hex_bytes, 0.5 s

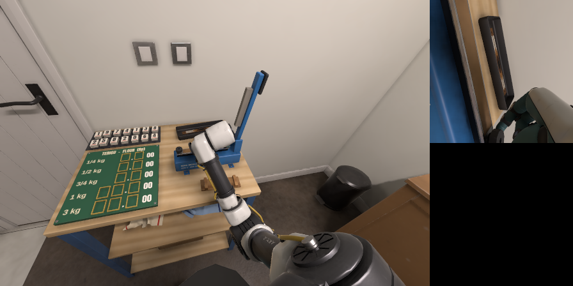R 69 457 511, 52 79 33, -54 0 84, 10, tips 14 29 124, 16 64 125, 6 44 67, -10 40 59, -21 39 54. Base. Head -35 37. Camera 555, 4 67 75, 100 -5 0

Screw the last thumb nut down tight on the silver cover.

80B80B80690481D94FFFF81780C7F580080080080180E7D68028137DD7FA8107E3800800800800800
